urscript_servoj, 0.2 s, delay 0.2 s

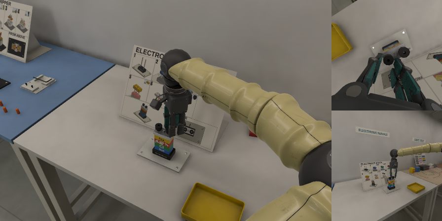R joints 113 29 71 97 109 80 -78, 752 -30 143, 0 0 -100, 62 78 0, 31. Torso joints 580. Base. Camera 200 -351 744, 65 41 -64, 54 -84 1
servoj([1.9736, 0.5019, 1.2379, 1.6991, 1.9088, 1.4010, -1.3618])
rq_move(185)
set_torso([0.580])
set_base([0.000, 0.000, 0.0000])

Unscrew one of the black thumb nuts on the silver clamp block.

servoj([2.0435, 0.5000, 1.1540, 1.7330, 1.9583, 1.3409, -0.5563])
set_torso([0.579])
set_base([0.000, 0.000, -0.0001])
